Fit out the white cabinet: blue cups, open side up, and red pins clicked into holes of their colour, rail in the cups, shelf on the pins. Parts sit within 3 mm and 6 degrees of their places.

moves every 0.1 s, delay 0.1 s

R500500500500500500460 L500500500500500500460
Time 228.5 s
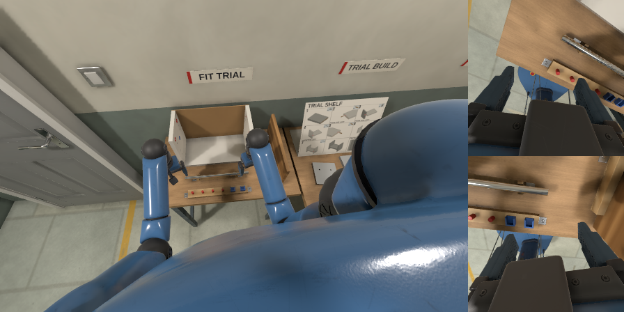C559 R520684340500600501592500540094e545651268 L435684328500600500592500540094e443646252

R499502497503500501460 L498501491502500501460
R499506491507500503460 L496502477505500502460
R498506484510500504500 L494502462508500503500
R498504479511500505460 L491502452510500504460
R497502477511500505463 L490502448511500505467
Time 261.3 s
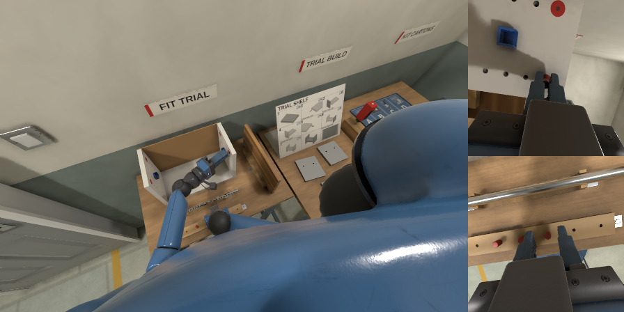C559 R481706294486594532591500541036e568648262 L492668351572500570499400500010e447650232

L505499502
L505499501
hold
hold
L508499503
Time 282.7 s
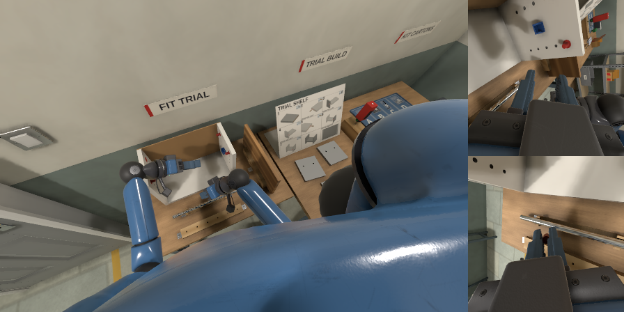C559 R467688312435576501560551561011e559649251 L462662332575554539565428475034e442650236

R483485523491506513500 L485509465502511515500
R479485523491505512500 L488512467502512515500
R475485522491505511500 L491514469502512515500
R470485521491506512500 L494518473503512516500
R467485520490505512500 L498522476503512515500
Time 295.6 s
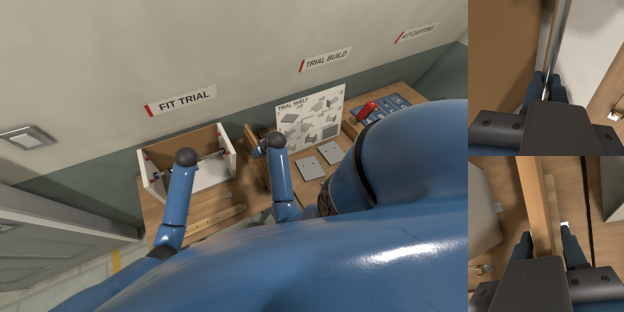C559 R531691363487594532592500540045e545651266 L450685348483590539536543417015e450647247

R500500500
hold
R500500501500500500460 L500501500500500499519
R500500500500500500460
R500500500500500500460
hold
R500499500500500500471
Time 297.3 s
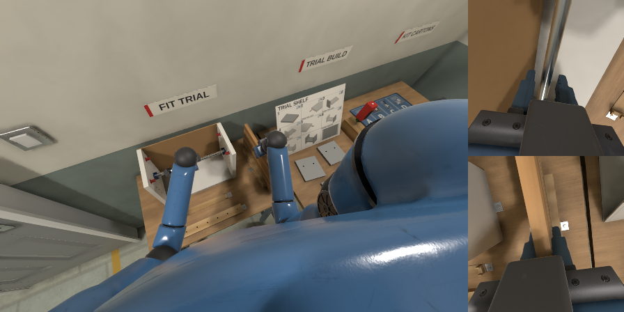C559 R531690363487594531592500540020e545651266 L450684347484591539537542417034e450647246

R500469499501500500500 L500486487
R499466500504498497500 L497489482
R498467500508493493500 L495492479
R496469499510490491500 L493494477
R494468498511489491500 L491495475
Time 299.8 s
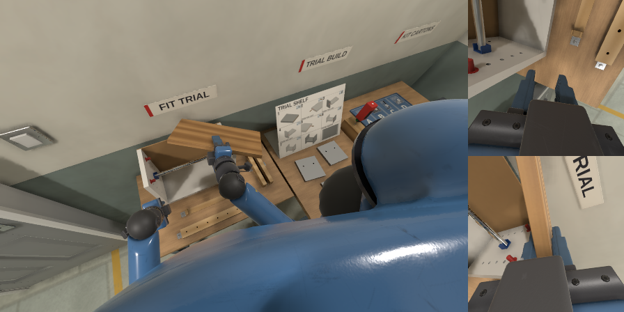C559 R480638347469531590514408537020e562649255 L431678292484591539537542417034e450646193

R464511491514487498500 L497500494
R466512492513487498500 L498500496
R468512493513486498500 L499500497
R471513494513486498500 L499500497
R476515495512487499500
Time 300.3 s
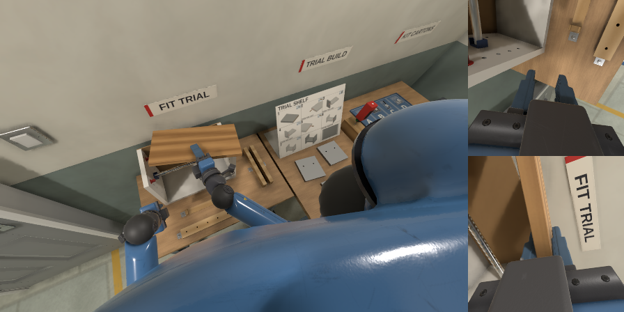C559 R460645342446511584503401515020e563649256 L430678290484591539537542417034e452645191

R481515496511488500500
R488513497508491500500 L500500499
R495509499504496499500
R500504501
hold
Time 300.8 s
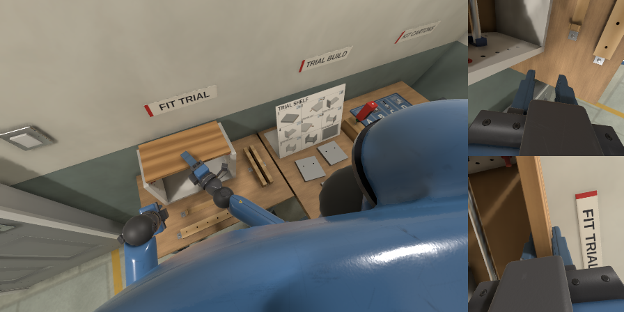C559 R451653339431500572500400499020e561649256 L430678289484591539537542417034e452645190

hold
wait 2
R500496500501500501500
R500495500
hold
hold
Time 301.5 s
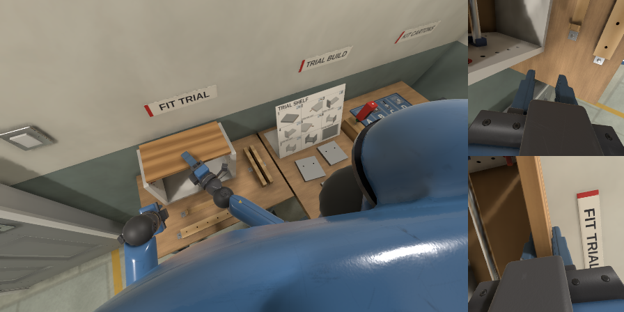C559 R451654340431500572500400500020e561649256 L430678289484591539537542417034e452645190

hold
R501501500
R501506499
R501511499
R501514500
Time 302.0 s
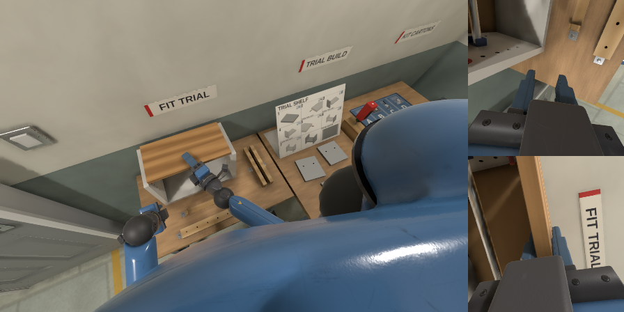C559 R452656340431500573500400500020e561649256 L430678289484591539537542417034e452645190

R501514500502499501500
R500512500
R500508500
R500505500
hold
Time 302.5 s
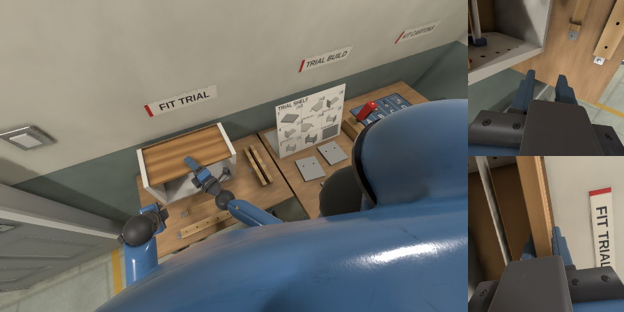C559 R452663340430499572500400499020e560649257 L430678289484591539537542417034e452645190

hold
hold
R500499499500500500520
hold
hold
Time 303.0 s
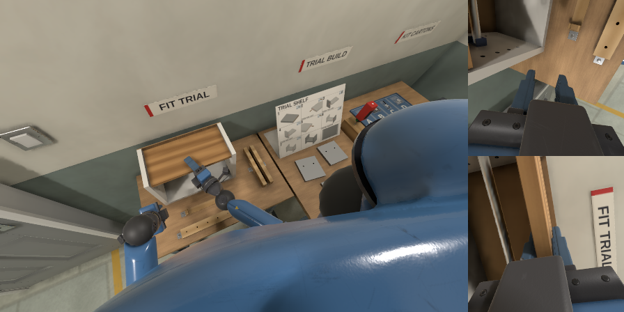C559 R452664340430500572500400499020e559649257 L430678289484591539537542417034e452645190

hold
hold
hold
R502500498
R506500494
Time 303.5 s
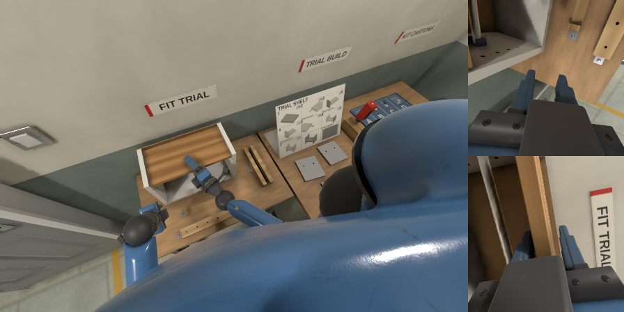C559 R452664340430499572500400499040e559649257 L430678289484591539537542417034e452645190

R512499488
R519499480
R524500474
R527500472
R527500472 L501500500
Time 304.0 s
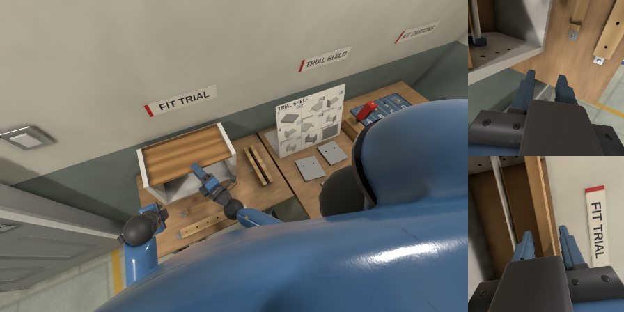C559 R461664330430499572500400499040e569647253 L430678289484591539537542417034e452645190

R525500473
R520500478
R514500486
R507500493
R502500497
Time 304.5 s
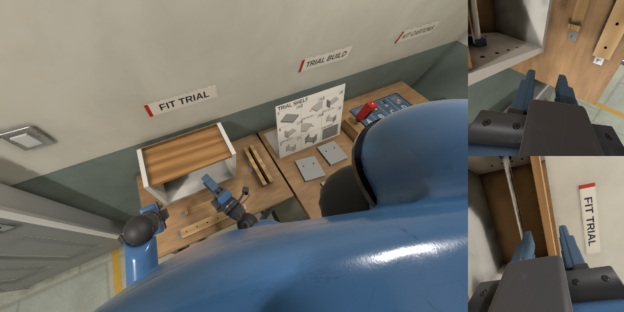C559 R472664319430499572500400499040e584641252 L430678289484591539537542417034e452645190

hold
hold
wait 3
R500501499
R499502499
hold
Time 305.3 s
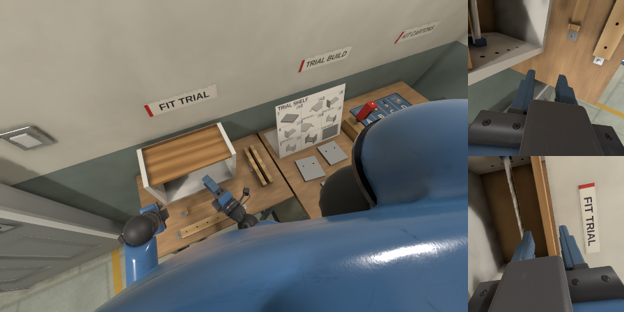C559 R472664318430499572500400499040e585640252 L430678289484591539537542417034e452645190

hold
hold
hold
hold
hold
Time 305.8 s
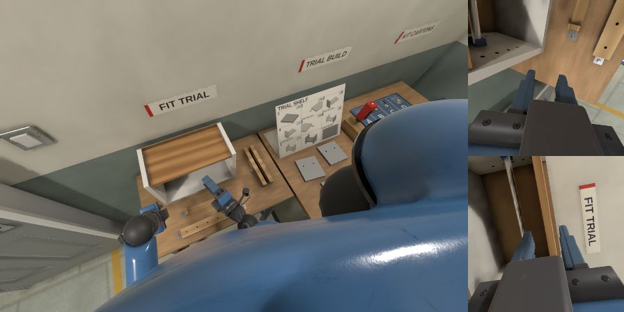C559 R472665318430499572500400499040e585641253 L430678289484591539537542417034e452645190

hold
hold
hold
hold
hold
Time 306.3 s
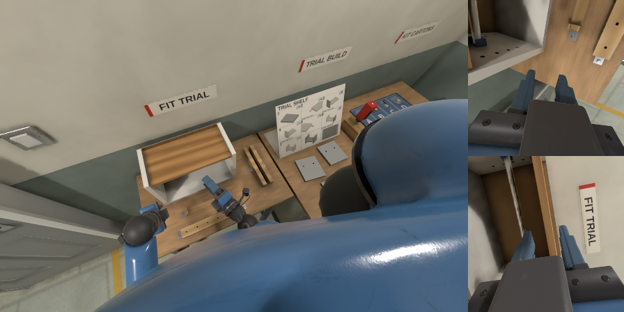C559 R472665318430499572500400499040e585641253 L430678289484591539537542417034e452645190

done
